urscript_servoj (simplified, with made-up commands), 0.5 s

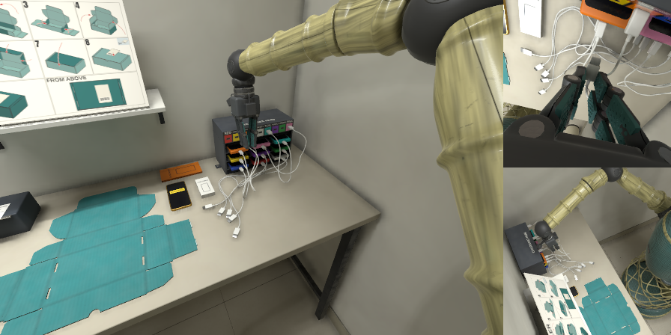R joints 131 5 43 74 -33 -81 15, 804 38 187, -15 -7 -99, 44 -90 0, 15. Torso joints 485. Base. Camera 139 3 532, 83 3 -56, 3 -100 0
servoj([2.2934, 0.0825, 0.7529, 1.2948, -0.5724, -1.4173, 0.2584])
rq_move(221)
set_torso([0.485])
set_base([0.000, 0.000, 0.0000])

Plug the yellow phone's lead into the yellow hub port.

servoj([2.2262, 0.0242, 0.7498, 1.1486, -0.5721, -1.4560, 0.2200])
rq_move(255)
set_base([0.000, 0.000, 0.0002])
